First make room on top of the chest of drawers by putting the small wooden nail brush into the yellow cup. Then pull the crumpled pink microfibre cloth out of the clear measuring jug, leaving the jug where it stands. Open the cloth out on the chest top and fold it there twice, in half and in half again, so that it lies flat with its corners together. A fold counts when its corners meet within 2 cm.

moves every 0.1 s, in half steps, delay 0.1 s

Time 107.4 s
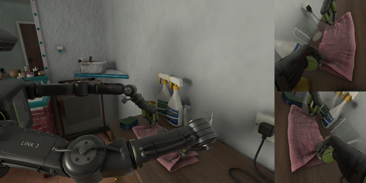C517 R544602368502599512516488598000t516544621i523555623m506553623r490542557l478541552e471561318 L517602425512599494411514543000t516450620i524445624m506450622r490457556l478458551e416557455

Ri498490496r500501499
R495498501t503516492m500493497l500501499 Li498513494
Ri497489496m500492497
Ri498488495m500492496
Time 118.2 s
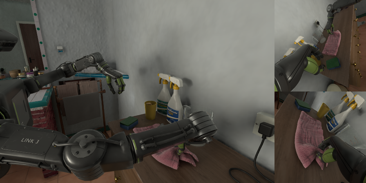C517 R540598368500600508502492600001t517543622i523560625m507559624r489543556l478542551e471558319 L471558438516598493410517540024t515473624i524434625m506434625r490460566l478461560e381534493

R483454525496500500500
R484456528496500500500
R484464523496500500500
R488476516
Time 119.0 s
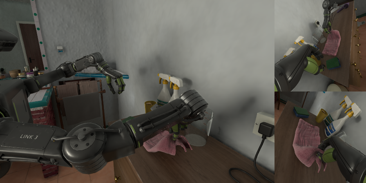C517 R536588374500600504502496600001t517543622i523560625m507559624r489543556l478542551e472554319 L471558438516598493410517540024t515473624i524434625m506434625r490460566l478461560e381534493

hold
hold
R496496502
R491486511497498501500
R486474524496496500500
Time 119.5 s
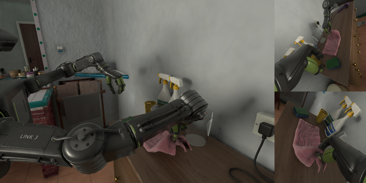C517 R536588374500600504502496600001t517543622i523560625m507559624r489543556l478542551e472554319 L471558438516598493410517540024t515473624i524434625m506434625r490460566l478461560e381534493

R480462534496494500500e502472524 Le503502499
R477456542493494500500 Le498492499
R475458546491492499500
R472464551489490498500
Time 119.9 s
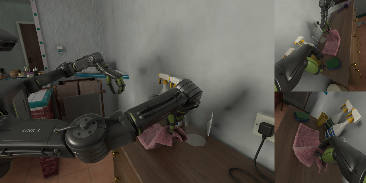C517 R533581381500600500498500600001t517543622i523560625m507558624r489543556l478542551e472549324 L471559438516598493410517540024t515473624i524434625m506434625r490460566l478461560e381534493

R471472557487486499500t502524488
R469484561485484498500i498484494
R470506559483484497500
R474526552483486497500
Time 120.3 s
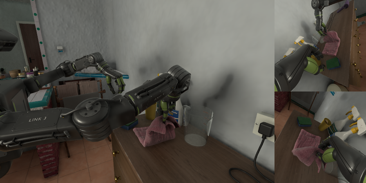C517 R528576392501600491489509599001t517543622i524560625m507558624r489543556l478542551e472544336 L471558438516598493410517540024t515473624i524434625m506434625r490460566l478461560e380533493

R475538546485488498500
R478542541485488498500
R480540537488490497500
R481536533490494497500
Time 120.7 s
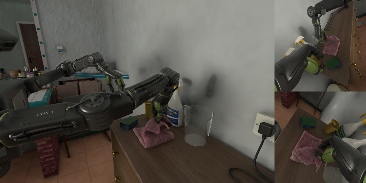C517 R523583402504598479479521596000t518543622i525560625m507558624r489543556l478542551e470544348 L471559438516598493410517540024t515473624i524434625m506434625r490460566l478461560e380533493

R484532528492496498500
R488526521492496498500
R491514511m499488494
R495504501
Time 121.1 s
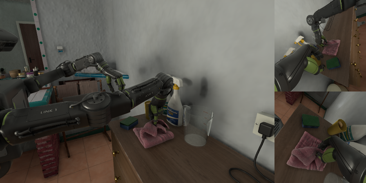C517 R520591409507596472476529593000t518543622i525559625m507557624r489543556l478542551e467547356 L471558438516598493410517540024t515473624i524434625m506434625r490460566l478461560e380533493

hold
hold
hold
hold
